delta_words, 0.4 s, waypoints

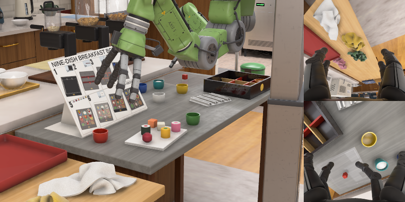R 176 521 2369, 4 100 1, -92 4 -39, 126, tips 18 -100 131, 18 104 128, -18 10 146, -18 -65 147. L -93 321 1203, -34 93 -16, 42 0 -91, 126, tips 18 74 147, 18 -74 147, -18 -74 147, -18 74 147. Base. Camera 642, 0 28 96, 100 0 0

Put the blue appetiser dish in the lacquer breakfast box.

R right 4 up 1 near 1 tipaway 0t500499500m500500501r500500500 L right 5 up 1 near 1 cw 1 B511503511
